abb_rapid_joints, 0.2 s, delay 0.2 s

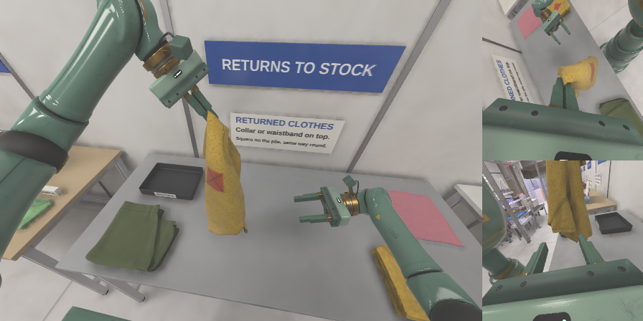R joints 29 22 -22 67 144 -109 -57, 436 -110 341, -18 97 -17, 98 18 0, 60. L joints 76 39 -42 100 140 -123 -33, 451 146 619, 9 -54 -84, -68 58 -44, 2. Torso joints 576. Base. Head 10 42. Camera 98 15 821, 73 13 -67, 17 -98 0
T_ROB_R: MoveAbsJ [29.1,21.9,-22.3,66.5,144.5,-109.5,-56.7], vmax, fine, tool0;
T_ROB_R: g_MoveTo 59.8;
T_ROB_L: MoveAbsJ [75.8,39.0,-42.1,100.1,140.4,-122.6,-32.8], vmax, fine, tool0;
T_ROB_L: g_MoveTo 2.5;
Set_torso [576.0];
Set_base [0.0,0.0,0.0];
Set_head [10.0,42.1];

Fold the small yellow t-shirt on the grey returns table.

T_ROB_R: MoveAbsJ [28.5,21.8,-22.5,68.7,143.7,-108.1,-55.5], vmax, fine, tool0;
T_ROB_L: MoveAbsJ [75.1,38.1,-40.3,102.5,139.6,-126.1,-37.0], vmax, fine, tool0;
T_ROB_L: g_MoveTo 0.0;
Set_torso [574.9];
Set_base [0.0,0.1,0.0];
